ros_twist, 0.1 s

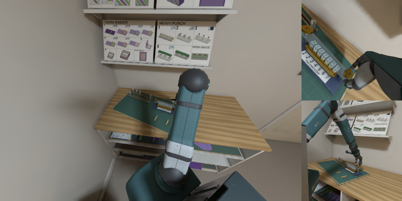R 454 -389 100, 0 0 -100, 69 -72 0, 21, tips 16 22 124, 15 72 125, 6 43 72. Base. Head -30 44. Camera 12 132 770, 63 -36 -69, -50 -87 0

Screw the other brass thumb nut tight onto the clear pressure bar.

twist: {linear: {x: -0.011, y: -0.006, z: 0.106}, angular: {x: -0.05, y: -0.07, z: -0.01}}
gripper: {position: 0.041}
thumb: {thumb_x: 0.000, thumb_y: 0.000, thumb_z: 0.000}
index: {index_x: 0.000, index_y: 0.000, index_z: 0.000}
middle: {middle_x: 0.000, middle_y: 0.000, middle_z: 0.000}
cmd_vel: {linear: {x: 0.000, y: 0.000}, angular: {z: 0.00}}
head: {pan: 0.00, tilt: 0.00}
